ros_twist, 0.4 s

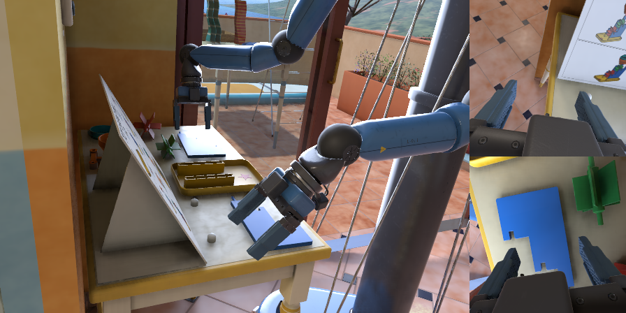R 414 -442 65, 3 37 -93, 100 -7 0, 89. L 492 180 83, 67 -6 -74, -2 -100 6, 89. Base. Camera 757 700 471, -37 -84 -39, -93 36 9

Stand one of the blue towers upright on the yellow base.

right_twist: {linear: {x: -0.002, y: -0.003, z: -0.035}, angular: {x: 0.11, y: -0.02, z: 0.00}}
right_gripper: {position: 0.089}
left_twist: {linear: {x: -0.040, y: 0.000, z: -0.057}, angular: {x: 0.00, y: -0.09, z: 0.00}}
left_gripper: {position: 0.089}
cmd_vel: {linear: {x: 0.000, y: 0.000}, angular: {z: 0.000}}
